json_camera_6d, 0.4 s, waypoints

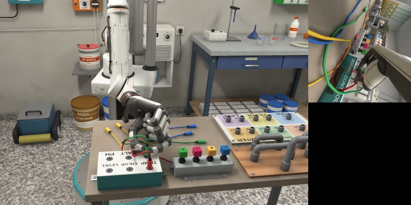R -19 144 779, -12 68 -72, 99 6 -11, 0, tips 24 52 155, 26 78 157, 9 64 89, -15 61 80, -31 59 72. Base. Camera 547, 3 -90 -43
{"arm": {"position": [-0.019, 0.144, 0.779], "rotation": [0.036, 0.729, 0.684, 0.992, 0.055, -0.112], "gripper": 0.000, "thumb": [0.024, 0.052, 0.155], "index": [0.026, 0.078, 0.157], "middle": [0.009, 0.064, 0.089], "ring": [-0.015, 0.061, 0.080], "little": [-0.031, 0.059, 0.072]}, "base": [0.000, 0.000, 0.000]}

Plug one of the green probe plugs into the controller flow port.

{"arm": {"position": [-0.020, 0.148, 0.781], "rotation": [0.036, 0.727, 0.686, 0.992, 0.056, -0.112], "gripper": 0.000, "thumb": [0.027, 0.067, 0.148], "index": [0.029, 0.063, 0.149], "middle": [0.009, 0.063, 0.089], "ring": [-0.015, 0.061, 0.080], "little": [-0.030, 0.059, 0.073]}, "base": [0.000, 0.000, 0.000]}
